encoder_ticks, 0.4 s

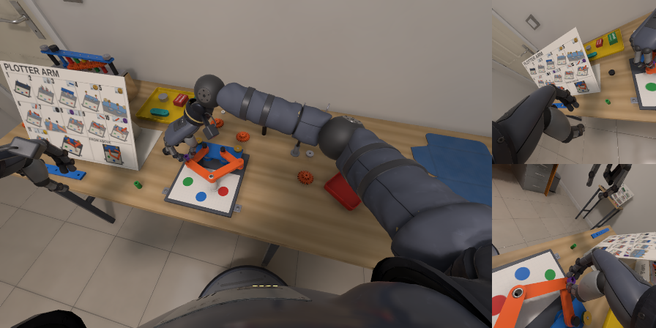R joints 67 8 -72 78 85 -67 -36, 498 119 908, 0 0 -100, -13 99 0, 8, tips 14 34 124, 24 55 125, 6 60 125, -10 43 56, -22 42 51. L joints -3 67 20 142 -123 95 -132, 391 350 1019, 0 0 -100, -98 -18 0, 34, tips 15 -22 125, 24 -71 126, 6 -72 126, -10 -41 66, -21 -39 59. Torso joints 694. Base. Camera 121 -9 1393, 55 -8 -83, -14 -99 0
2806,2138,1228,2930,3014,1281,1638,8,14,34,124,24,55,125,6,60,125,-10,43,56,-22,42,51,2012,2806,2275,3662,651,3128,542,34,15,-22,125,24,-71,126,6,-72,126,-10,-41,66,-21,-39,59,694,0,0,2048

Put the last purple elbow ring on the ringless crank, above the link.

2801,2137,1227,2928,3010,1285,1636,0,14,43,122,23,53,125,6,53,122,-11,43,56,-21,41,52,2012,2806,2275,3662,651,3127,542,35,15,-22,125,23,-71,126,6,-72,126,-10,-41,65,-22,-39,59,694,0,0,2048
